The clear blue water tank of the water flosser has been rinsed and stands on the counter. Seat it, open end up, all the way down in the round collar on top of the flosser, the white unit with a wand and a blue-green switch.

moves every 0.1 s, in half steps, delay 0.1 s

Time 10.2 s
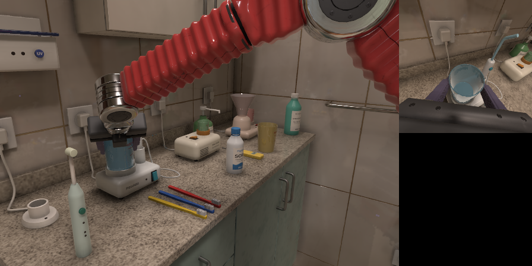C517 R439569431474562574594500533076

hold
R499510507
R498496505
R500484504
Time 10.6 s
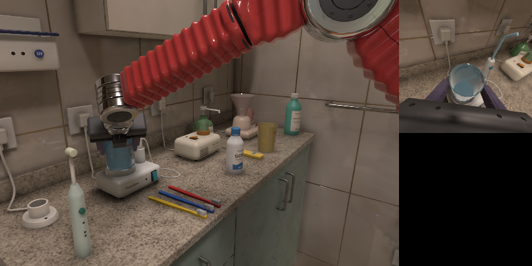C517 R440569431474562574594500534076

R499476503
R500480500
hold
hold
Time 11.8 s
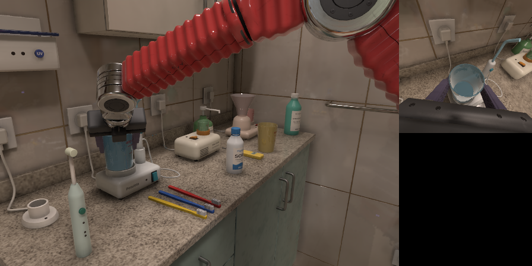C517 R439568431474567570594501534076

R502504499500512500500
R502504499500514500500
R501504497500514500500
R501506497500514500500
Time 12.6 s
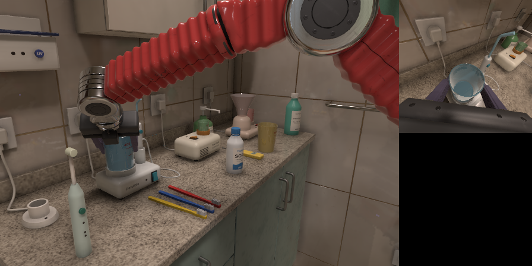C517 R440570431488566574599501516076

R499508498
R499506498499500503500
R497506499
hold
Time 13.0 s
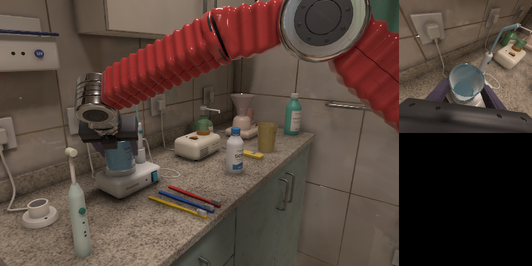C517 R441572431489566574599501514076

hold
R497504499500500500524
hold
hold
hold
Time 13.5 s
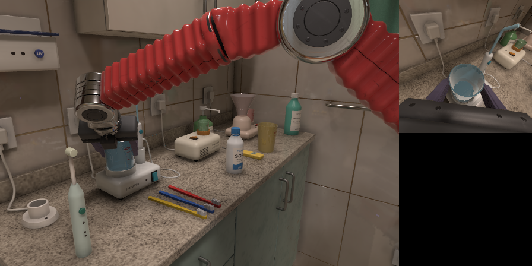C517 R441572431489567574599500514076

hold
hold
hold
hold
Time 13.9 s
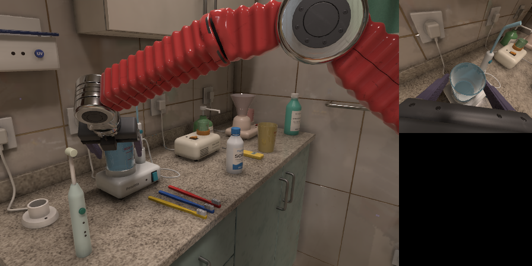C517 R440573431489567574599501514100

R501490493
R504478483
R505464470
R505452461
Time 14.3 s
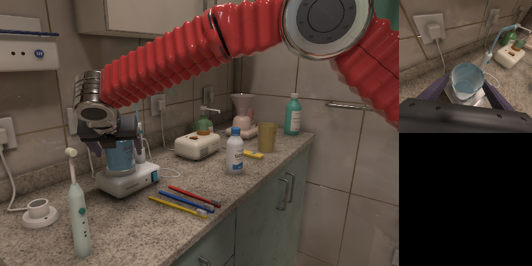C517 R441570429489566574599501514100

R508440451
R509430444
R508428442
R508434447
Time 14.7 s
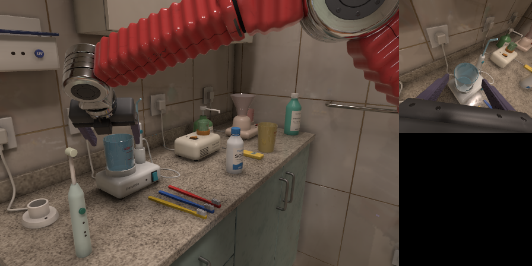C517 R442557418489566574599501514100

R507444454
R507454465
R505470476
R502484488
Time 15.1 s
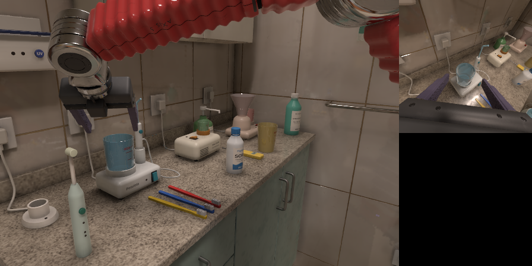C517 R444547409489566574599501514100

hold
hold
hold
hold
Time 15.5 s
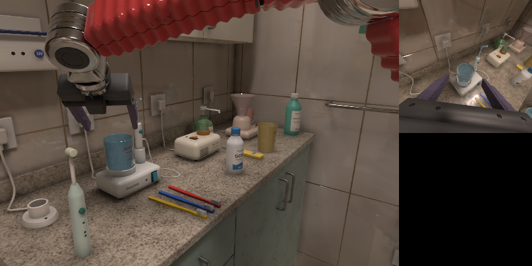C517 R444546409489567574599501514100

hold
hold
hold
hold
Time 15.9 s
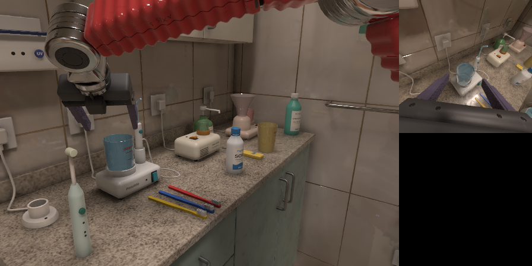C517 R444546409489567574599501514100

hold
hold
hold
hold
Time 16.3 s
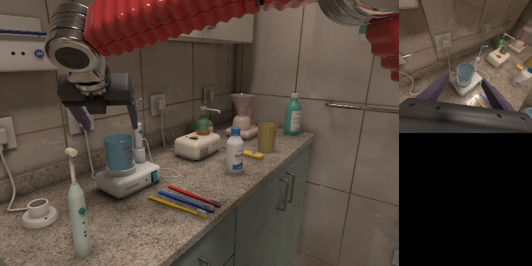C517 R444546409489567574599501514100

done
